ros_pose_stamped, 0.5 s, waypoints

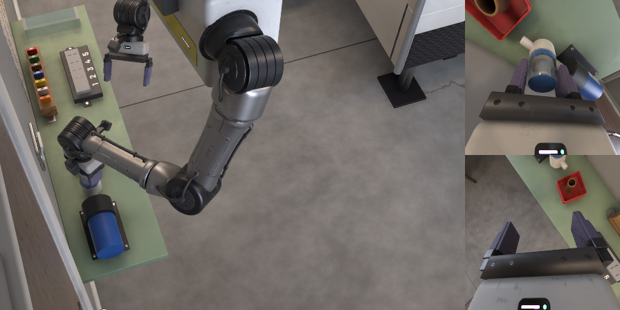R 152 -185 204, 42 55 -72, 79 -61 0, 94. L 350 -33 103, 0 0 -100, -32 95 0, 48. Base. Camera 546 993 1803, -28 -44 -85, -87 50 2
right_pose: {position: {x: 0.1515, y: -0.1849, z: 0.2041}, orientation: {x: -0.833, y: -0.408, z: -0.335, w: 0.164}}
right_gripper: {position: 0.0940}
left_pose: {position: {x: 0.3496, y: -0.0329, z: 0.1030}, orientation: {x: -0.160, y: 0.987, z: 0.000, w: 0.001}}
left_gripper: {position: 0.0484}
base: {forward: 0.0000, left: 0.0000, turn_left: 0.000}

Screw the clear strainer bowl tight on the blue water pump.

right_pose: {position: {x: 0.1508, y: -0.1848, z: 0.2042}, orientation: {x: -0.833, y: -0.408, z: -0.335, w: 0.164}}
left_pose: {position: {x: 0.3485, y: -0.0335, z: 0.1036}, orientation: {x: 0.337, y: 0.941, z: 0.000, w: 0.001}}
left_gripper: {position: 0.0386}
base: {forward: 0.0000, left: 0.0003, turn_left: 0.000}
